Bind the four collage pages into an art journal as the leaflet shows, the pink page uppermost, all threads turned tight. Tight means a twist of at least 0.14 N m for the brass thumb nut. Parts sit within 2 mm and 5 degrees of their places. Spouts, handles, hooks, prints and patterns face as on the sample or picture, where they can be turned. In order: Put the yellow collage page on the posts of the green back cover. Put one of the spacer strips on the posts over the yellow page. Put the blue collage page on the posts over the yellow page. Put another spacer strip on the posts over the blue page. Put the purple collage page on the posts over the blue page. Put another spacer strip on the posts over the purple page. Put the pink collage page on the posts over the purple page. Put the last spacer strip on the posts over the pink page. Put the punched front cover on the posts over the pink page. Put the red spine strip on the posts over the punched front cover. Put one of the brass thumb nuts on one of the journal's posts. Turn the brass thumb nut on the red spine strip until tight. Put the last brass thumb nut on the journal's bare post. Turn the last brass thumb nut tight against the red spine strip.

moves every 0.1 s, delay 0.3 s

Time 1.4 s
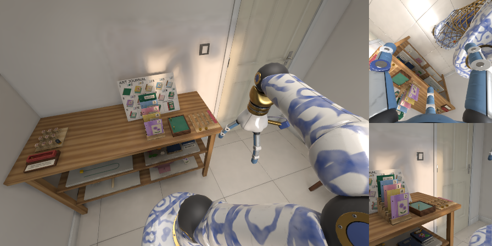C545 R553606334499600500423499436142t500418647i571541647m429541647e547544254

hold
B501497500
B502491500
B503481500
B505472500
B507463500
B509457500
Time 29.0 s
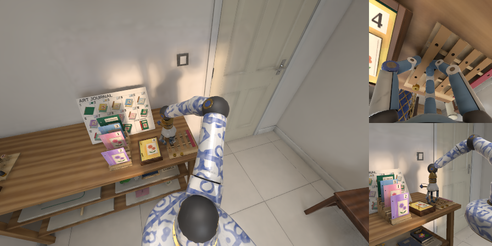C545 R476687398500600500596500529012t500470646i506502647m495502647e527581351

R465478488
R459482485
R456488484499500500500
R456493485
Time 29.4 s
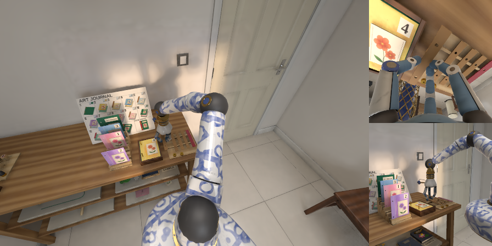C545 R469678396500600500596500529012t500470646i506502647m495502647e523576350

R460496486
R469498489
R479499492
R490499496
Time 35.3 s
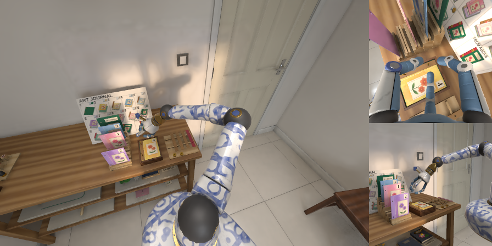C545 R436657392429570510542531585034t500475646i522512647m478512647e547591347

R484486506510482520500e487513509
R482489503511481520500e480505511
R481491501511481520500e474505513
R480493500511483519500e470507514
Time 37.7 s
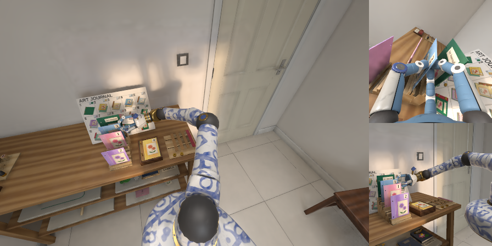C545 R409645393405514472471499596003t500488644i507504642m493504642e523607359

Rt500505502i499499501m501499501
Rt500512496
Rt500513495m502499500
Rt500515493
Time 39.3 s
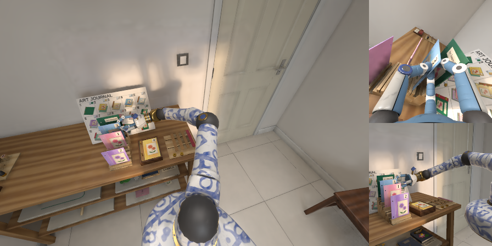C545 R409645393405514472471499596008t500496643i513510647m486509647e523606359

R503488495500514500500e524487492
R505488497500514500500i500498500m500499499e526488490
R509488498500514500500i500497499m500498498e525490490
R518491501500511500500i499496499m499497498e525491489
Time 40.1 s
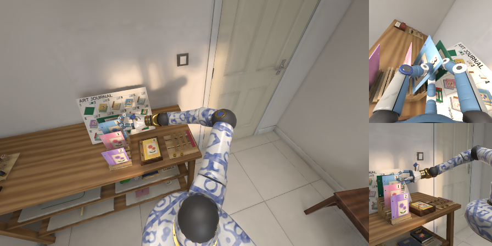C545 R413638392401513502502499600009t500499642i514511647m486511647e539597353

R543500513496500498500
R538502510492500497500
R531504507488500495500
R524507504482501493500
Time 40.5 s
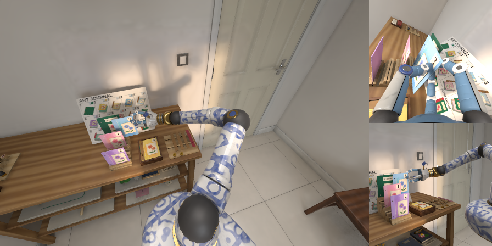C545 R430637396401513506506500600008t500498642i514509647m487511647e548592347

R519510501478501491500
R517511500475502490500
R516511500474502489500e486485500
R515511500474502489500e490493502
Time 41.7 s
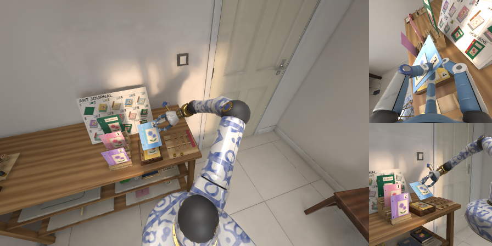C545 R458651398411543483526576560008t500498642i514509647m487510647e543582346

R513525500479501491500e491527511
R509520499484501493500e494523508
R507514499489501495500e497517505
R503507500e498508502
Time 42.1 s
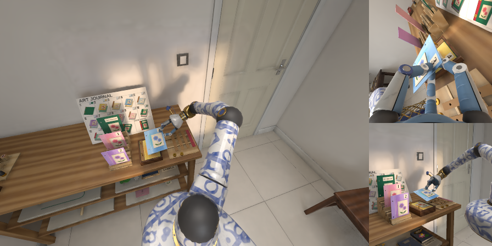C545 R465662398417546469538588529008t500498642i514509647m487510647e540593351

R501502500
R500500500500500500500
hold
R499500500
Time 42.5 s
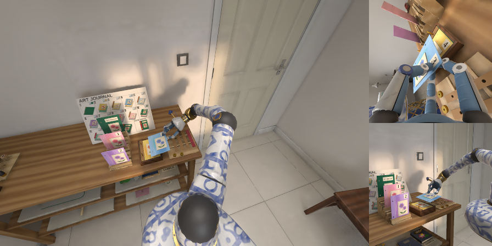C545 R468668398420546461545589513008t500498642i514509647m487510647e539601354

R493500500
R485500500
R479500500499500501500
R477501500
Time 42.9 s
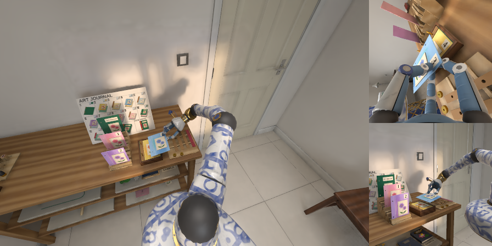C545 R468669398420546461545589513008t500498642i514509647m487510647e539601354

R478502500
R480502500500500501500
R484502500
R489502500
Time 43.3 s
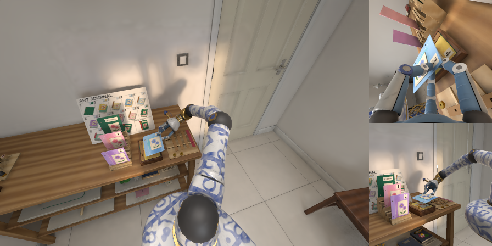C545 R459669398420545461544589512008t500498642i514509647m487510647e535602355

R493502501
R497501501
R499501500
hold
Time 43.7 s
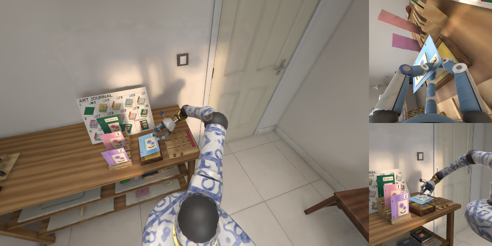C545 R453670398419544460543589512008t500498642i514509647m487510647e531604357

R500500500
hold
hold
R500501500
R500502500
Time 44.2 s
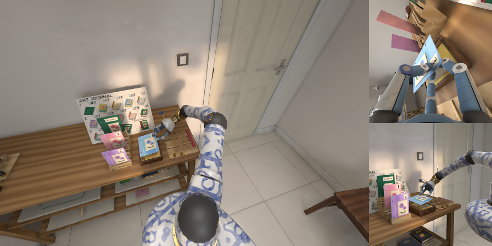C545 R452670398419544461543589512008t500498642i514509647m487510647e531605357

R500503500
R500504499
R500505499
R500505500
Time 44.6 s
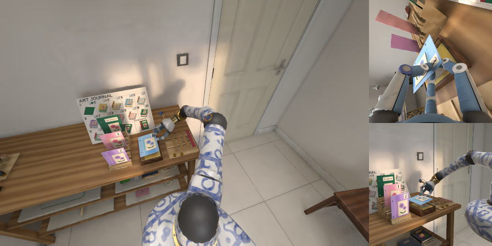C545 R452671398419544461543589512008t500498642i514509647m487510647e531605357

R500506500500499499500
R499507500500499498500
R499507500501500497500
R499507500501500497500
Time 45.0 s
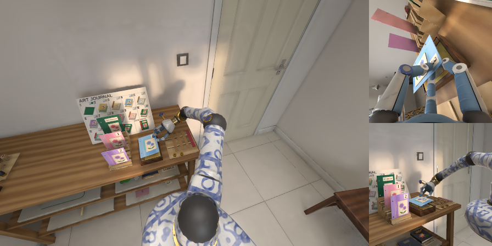C545 R452673398419544461543589512008t500498642i514509647m487510647e531606357

R500505499501500498500
R500504500500500498500
hold
hold
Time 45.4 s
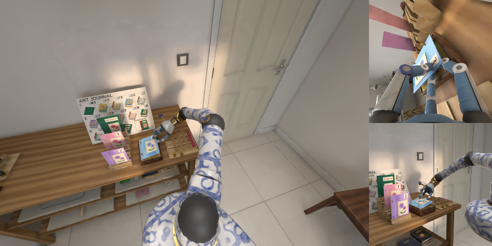C545 R452676398422548460547588513008t500498642i514509647m487510647e529607358

hold
Rt500507496i500499500m500498500
Rt500502499m500499500
Rt500499500i501500500m499500500
Rt500498500
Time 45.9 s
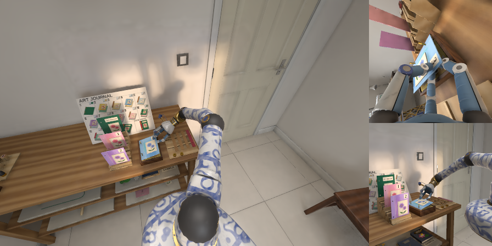C545 R452677398422549460548587513008t500498642i514509647m487510647e529607358

Rt500498500i502500500m498500500
Rt500498500i503500500m497500500
hold
hold
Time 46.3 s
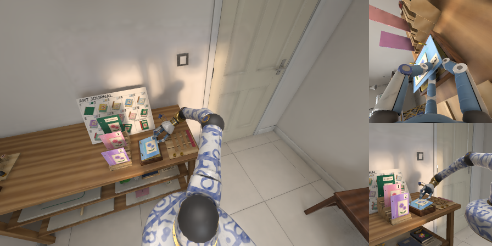C545 R452677398422549460548587513011t500496643i514511647m486512647e529607358

hold
Ri499500500
R502500500i498499500
R504501501i497499500
R505501501
R506501502
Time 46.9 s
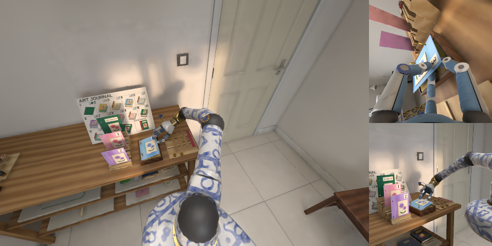C545 R452677398422549460548587513015t500494643i517511647m484512648e529607358

R507501502
R508501502
R508501502501500500500
R510500502502500497500m501500500
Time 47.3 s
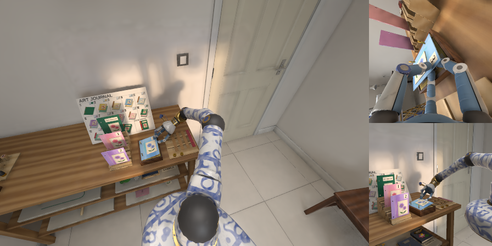C545 R454678399422549460548587513014t500494643i515510647m483512648e529608358

R512498502503501494500m502499500
R515496502505501489500
R518495501508501483500t500495501m501498499e505466493
R520495501510502479500t500492502i500499499e505461490
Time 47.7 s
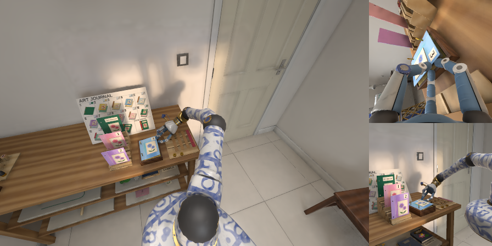C545 R458678399423550461549586514013t500494643i514510647m484512648e531607357

R522496500511502476500t500492503m500498499e503460488
R523498501512502474500t500494503e498461488
R522501501512502474500m500499500e493465489
R522503500512502474500t500498501e489469490
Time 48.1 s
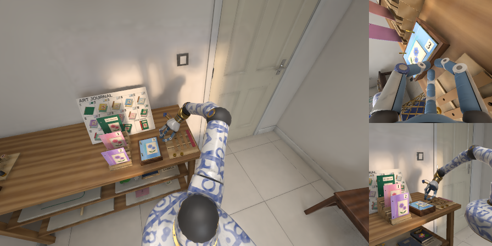C545 R466677400435570469567571521014t500490644i514510647m485510647e533594354

R522505500512501474500e485472491
R520505500511501476500t500499500e484478493
R517505500510502479500e484484495
R514504500508502483500e488490497
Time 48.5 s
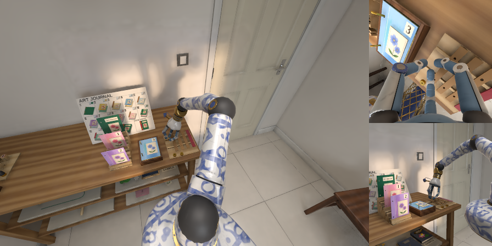C545 R476678400466593484588538527017t500484646i514509646m485509647e531579349

R509502500505501488500e493495499
R505501501503500494500
hold
hold
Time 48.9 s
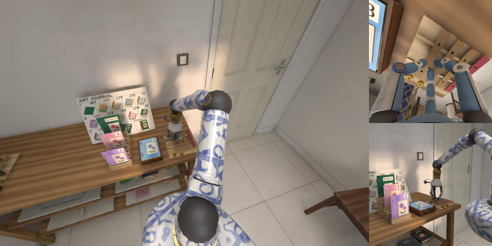C545 R485681401495600498596506528018t500483646i514509646m485509647e526572347

hold
Rt500494499i496497500m504497500
hold
Rt500493499m504497500
Rt500491500i496497500m504498500
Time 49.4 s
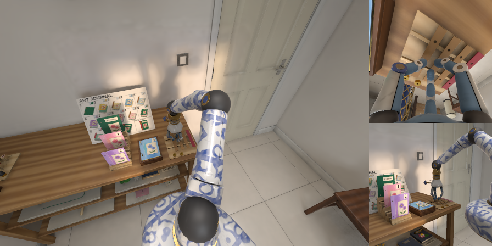C545 R486681401500600500596500528018t500483646i514509646m485509647e525572347

Rt500490501i496497500m504498500
Rt500489501i497498500
Rt500491501
hold
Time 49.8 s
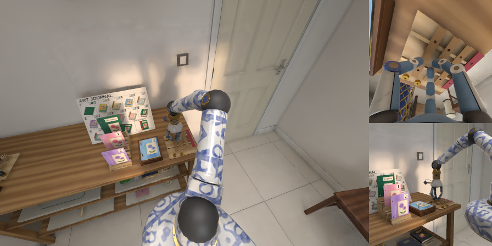C545 R486681401500600500596500529017t500473646i510505647m490506647e525572347

hold
hold
R500503499
R499508499e503507503
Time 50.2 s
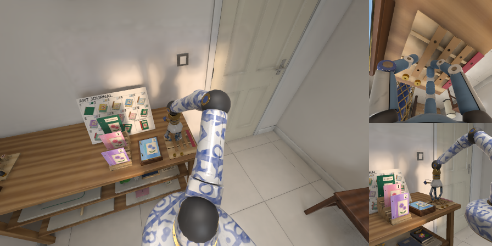C545 R486681401500600500596500529021t500463647i508504646m492505647e525572347

R499510500e504511505
R499510500e505511505
R500508500e504509504
R500507500e504508503
R500506500e504508503
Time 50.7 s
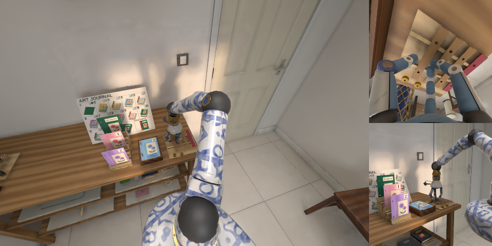C545 R486684401500600500596500529021t500462647i507504646m492505647e526574348

R500505500e505507503
R500504499e505506502
Re505506502
R500501500
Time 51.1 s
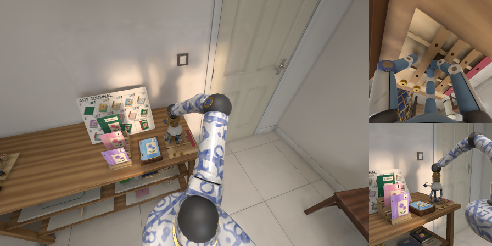C545 R486687401500600500596500529021t500462647i507504646m492505647e528578350

hold
hold
hold
Rt500505500i496498500m504497500
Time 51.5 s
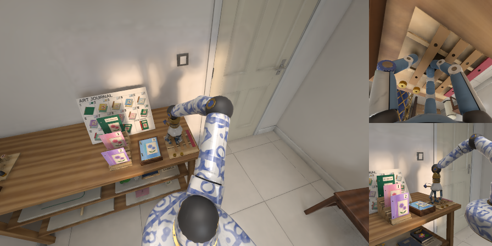C545 R486688401500600500596500529021t500462647i507504646m492505647e530580350

Re503503500
Rt500505500
Rt500506500m503499499
R500500500t500506500
Rt500502499i496499498m504499498
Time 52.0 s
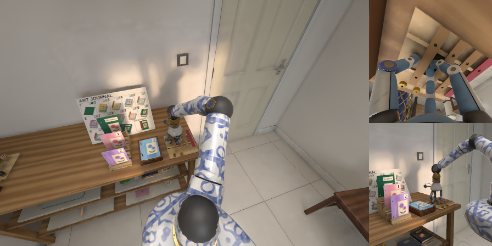C545 R485688401500600500596500529017t500466647i507503647m493503648e530580350

Rt500504498i492496495m508496495
Rt500507497i488494493m512493493
Rt500509497i486493491m514493491
Ri487493492
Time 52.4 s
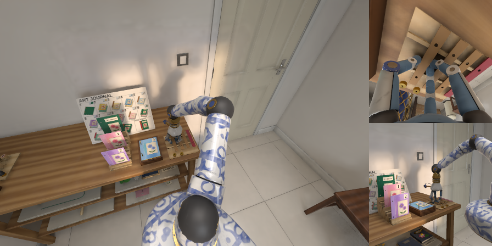C545 R486688401500600500596500529014t500470647i507503648m494503648e530581350

Re502503501
hold
Re504504501
hold
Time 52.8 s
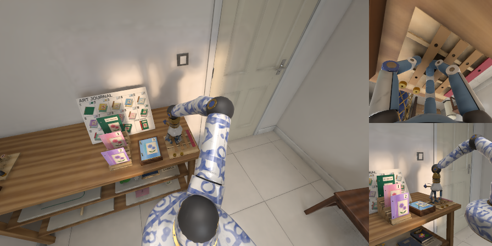C545 R486688401500600500596500529012t500470646i506502647m495502647e530581350

hold
hold
hold
R500498500
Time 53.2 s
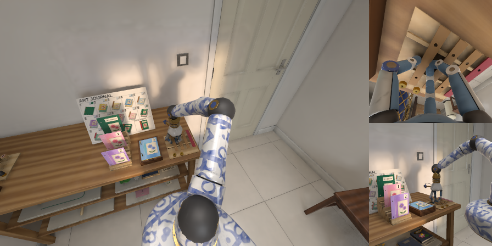C545 R486688401500600500596500529012t500470646i506502647m495502647e532582350

R499495499
R498490499
R494486498
R488481496
R478478492
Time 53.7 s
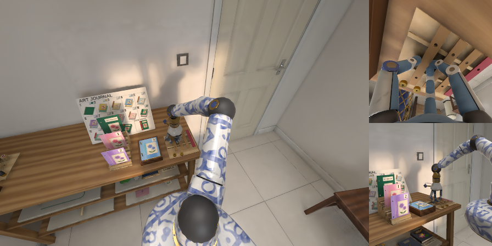C545 R485687400500600500596500529012t500470646i506502647m495502647e532582350

R469477489499500500500
R463480486
R457484484
R454489483
